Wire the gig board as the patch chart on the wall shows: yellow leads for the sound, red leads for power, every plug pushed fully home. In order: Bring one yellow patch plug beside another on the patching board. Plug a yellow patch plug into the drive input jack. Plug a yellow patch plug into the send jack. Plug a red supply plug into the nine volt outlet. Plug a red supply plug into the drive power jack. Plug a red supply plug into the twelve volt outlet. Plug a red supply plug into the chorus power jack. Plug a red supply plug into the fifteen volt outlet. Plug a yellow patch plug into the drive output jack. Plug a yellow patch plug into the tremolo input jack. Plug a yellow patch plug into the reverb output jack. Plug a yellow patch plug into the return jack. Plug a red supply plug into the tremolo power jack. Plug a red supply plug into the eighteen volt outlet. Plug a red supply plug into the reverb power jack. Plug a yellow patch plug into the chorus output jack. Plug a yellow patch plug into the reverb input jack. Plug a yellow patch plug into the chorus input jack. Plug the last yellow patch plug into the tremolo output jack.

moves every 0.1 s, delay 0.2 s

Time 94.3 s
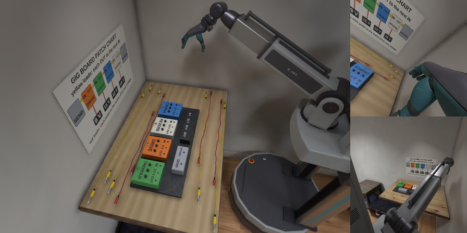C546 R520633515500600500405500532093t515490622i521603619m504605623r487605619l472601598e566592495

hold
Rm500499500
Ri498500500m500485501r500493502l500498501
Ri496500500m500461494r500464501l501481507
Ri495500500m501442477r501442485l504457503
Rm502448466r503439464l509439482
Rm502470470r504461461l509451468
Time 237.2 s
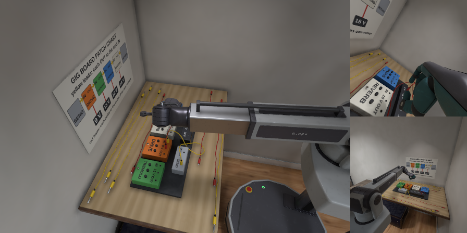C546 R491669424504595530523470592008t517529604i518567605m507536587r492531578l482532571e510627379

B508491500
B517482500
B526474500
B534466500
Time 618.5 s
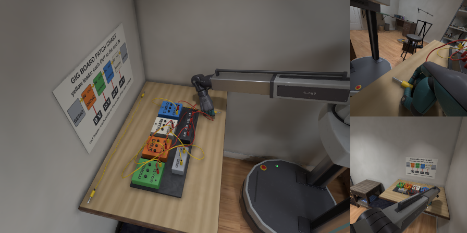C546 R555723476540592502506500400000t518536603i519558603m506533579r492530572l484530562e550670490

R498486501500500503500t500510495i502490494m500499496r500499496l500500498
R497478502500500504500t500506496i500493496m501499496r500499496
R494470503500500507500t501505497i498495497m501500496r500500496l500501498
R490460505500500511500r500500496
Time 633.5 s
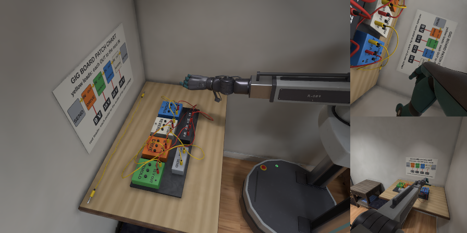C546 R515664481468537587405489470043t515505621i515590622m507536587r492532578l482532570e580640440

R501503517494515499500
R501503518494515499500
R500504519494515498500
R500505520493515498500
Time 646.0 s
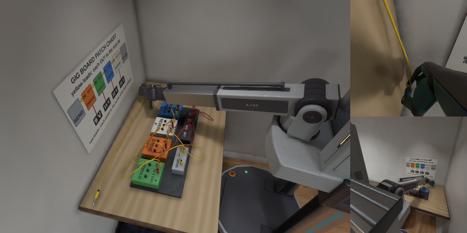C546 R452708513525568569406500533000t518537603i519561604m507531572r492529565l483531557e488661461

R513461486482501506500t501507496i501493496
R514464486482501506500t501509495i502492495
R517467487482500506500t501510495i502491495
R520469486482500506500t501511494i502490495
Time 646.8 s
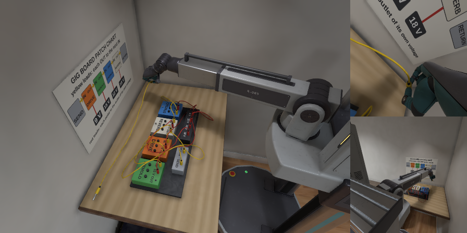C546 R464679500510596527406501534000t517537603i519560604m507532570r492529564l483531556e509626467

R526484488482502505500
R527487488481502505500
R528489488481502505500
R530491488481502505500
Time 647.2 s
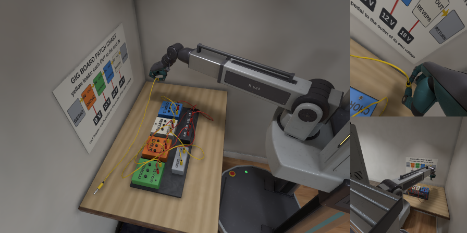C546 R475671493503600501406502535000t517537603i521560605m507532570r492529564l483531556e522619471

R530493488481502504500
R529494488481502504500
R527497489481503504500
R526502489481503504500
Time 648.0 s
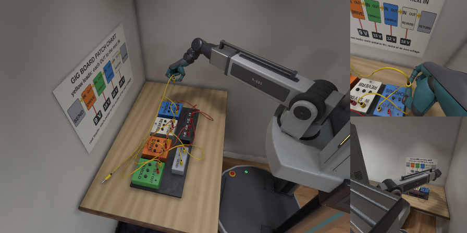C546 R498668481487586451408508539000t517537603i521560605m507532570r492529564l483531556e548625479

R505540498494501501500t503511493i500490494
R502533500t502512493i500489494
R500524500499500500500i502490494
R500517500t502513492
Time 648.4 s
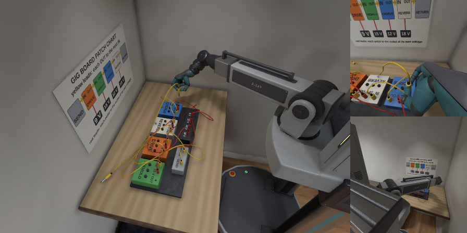C546 R502684478483578440409511540000t519537603i519560605m507532570r492529564l483531556e552640480

R499509500t502511493i502492496
Rt501507496i500495498l501500500
Rt501506496i500496498
Ri500496498
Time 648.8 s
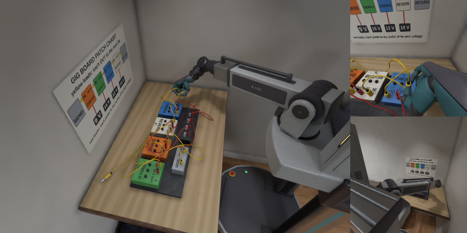C546 R502690478483578440409511540000t519537603i520560605m507532570r492529564l483531556e552644481

hold
hold
hold
R499500500
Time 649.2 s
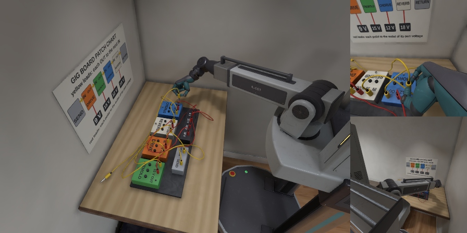C546 R502690478483578440409511540000t519537603i519561605m507532570r492529564l483531556e552644481

hold
hold
R501505500502500505500
R503510499504499509500
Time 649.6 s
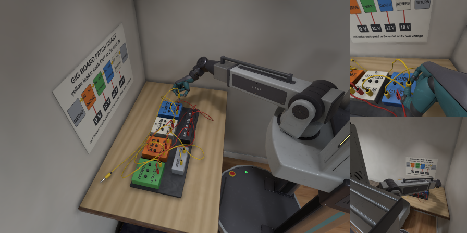C546 R502690478483578440409511540000t519537603i519561605m507532570r492529564l483531556e552644481

R503512499503499507500t500507496i501494497
R501513500501499503500t500508496i501493497
R499512501t500507496i501495497
R498510501t501506497i501495498
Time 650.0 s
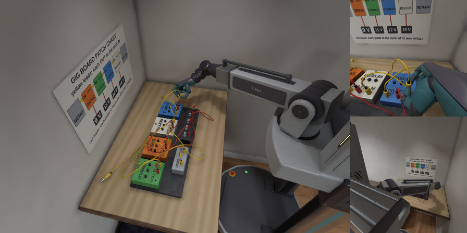C546 R503693478477579443408501539000t519537603i519561605m507532570r492529564l483531556e555650479

hold
hold
hold
hold
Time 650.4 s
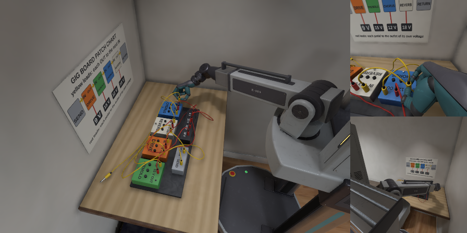C546 R502697478477578442408501538000t519537603i519561605m507532570r492529564l483531556e555652480

hold
Rt499505498i501494496
R499501501500500498500
R499502501499500498500
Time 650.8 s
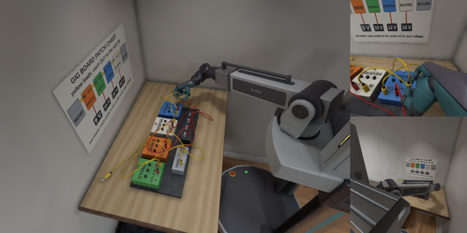C546 R502697478477579442408501538000t519537603i519561605m507532570r492529564l483531556e555652480

R499503500
R500504500
R500505500
R499505501
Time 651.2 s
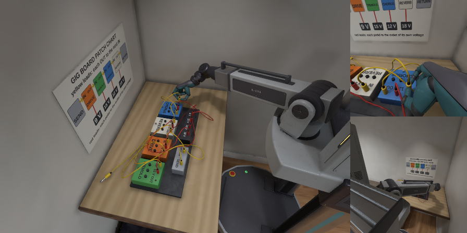C546 R502698478478578442408503538000t517537604i519561604m507532570r492529564l483531556e554653480

R499505501
R499506500t501506497i501494497
Rt501505497
Rt500505497
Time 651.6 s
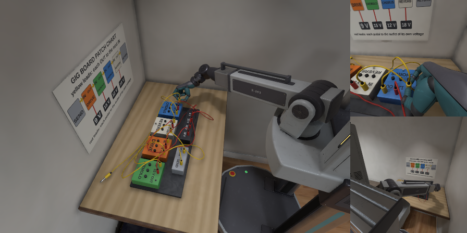C546 R502699478478578442408503538000t518536604i519560604m507532570r492529564l483531556e554654480

hold
hold
hold
R499501501t501508496i502492496l501500501
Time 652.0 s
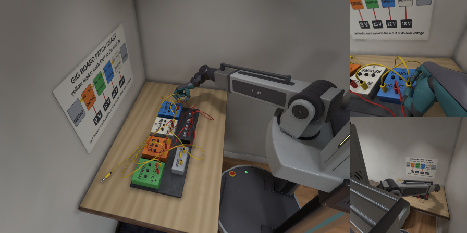C546 R502700478478578442408503538000t518536603i519560604m507532570r492529564l483531556e554654480

R499503501t501509496
R500504501
R499505500i501491495
R499506500t501510495
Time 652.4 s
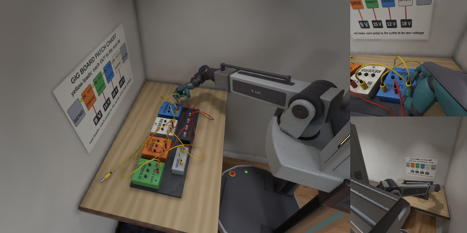C546 R502701478478578442408503538000t518536603i520560604m507532570r492529564l483531556e554655480

R499508500t501512494i501489493
R499508501t501514492i502487492
R499508501t501516491i503486491
R499508500t501518489i503485490
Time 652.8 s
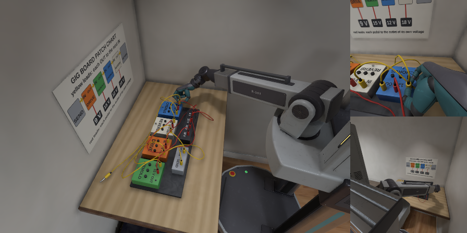C546 R502703478478578442408503538000t518536604i519559603m507532570r492529564l483531556e554657480

R499509500t502519488i503483489
R499510500
R499511500i503484491
R499511499i503485491
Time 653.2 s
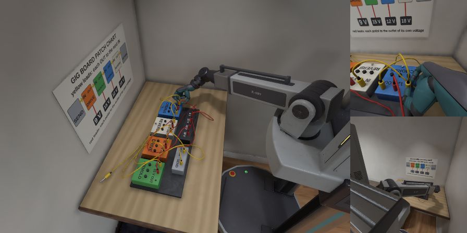C546 R502704478478578442408503539000t519536604i519558602m507532570r492529564l483531556e554658481

R500510499
R500509499
hold
hold
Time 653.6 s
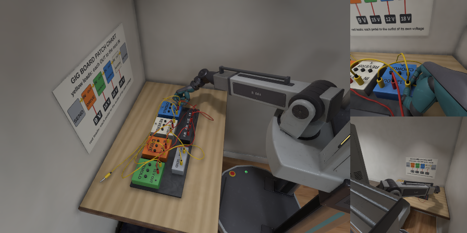C546 R502707478478578442408503539000t520536605i520558601m507532570r492529564l483531556e554660481

R499501499
R499497499
Rt500520486
R500498499500500500500
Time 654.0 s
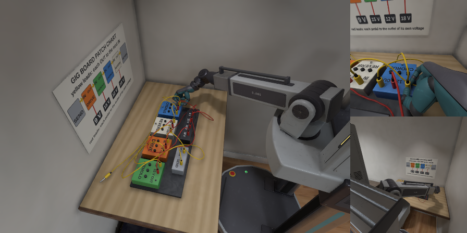C546 R502706478479579442408503539000t520536605i520558602m507532570r492529564l483531556e554660481

hold
hold
hold
R500500500500500500500
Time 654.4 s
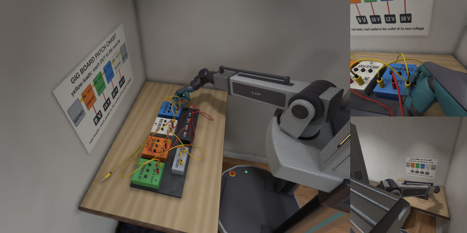C546 R502706478479578442408504539000t519536605i519558602m507532570r492529564l483531556e554659481

hold
hold
hold
R500500500500500500500
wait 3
Ri503484490l500500501
Rt501514490i502490494m500500503r500500503l500500502
Rt499502496i499501500m500502511r500499506l500501509
Rt498494498i498509502m500502513r500501509l500502512
Rt498491500i498510503m499502511l500501510
Rt499491501i498509503m499501503r500501504l500501506
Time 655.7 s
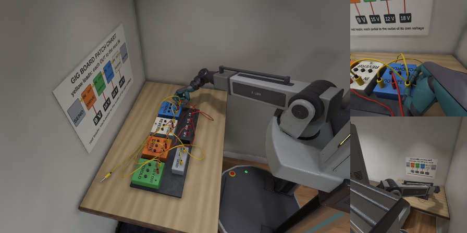C546 R502706478479578442408504539000t518536604i519560603m507533576r492528569l482531561e554659481

Ri498506502m500501503r500501503l500501504
Rt500499500m500501503r499501503
Rm500501503
Rm500501502r499501501
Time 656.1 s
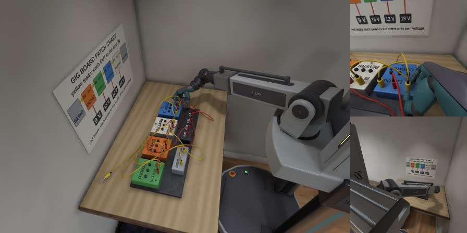C546 R502706478479578442408504539010t517527605i517570606m506535584r492530576l482532569e554659481

Rm500501501
hold
Ri500499500
Ri500499499
R500497503i500498499
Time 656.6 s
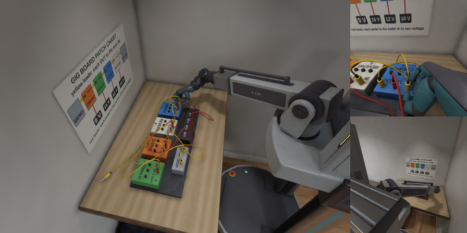C546 R502706478479578442408504539011t517527604i517570606m506536587r491531578l481532570e554659481

R501491508
R503481513501500500500
R503469514i500499500
R501457512502500500500
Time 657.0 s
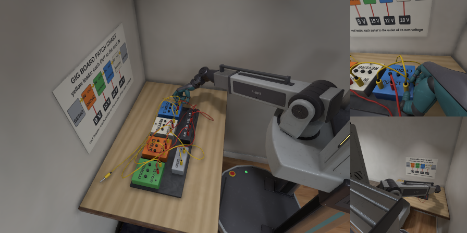C546 R503702481479579442408504539010t517527604i517569605m506536587r491531578l481532570e555656483

R497450509504501500500
R489451501505502500500
R476457490505502500500
R465466479504503500500
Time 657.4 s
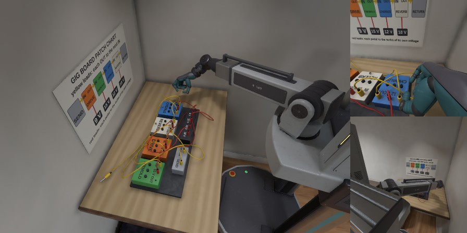C546 R502682485478582447408502540009t517528604i517568605m506536587r491531578l481532570e554639483

R460475473503503500500
R458484468503503500500
R458493464503503499500
R460499461503503499500
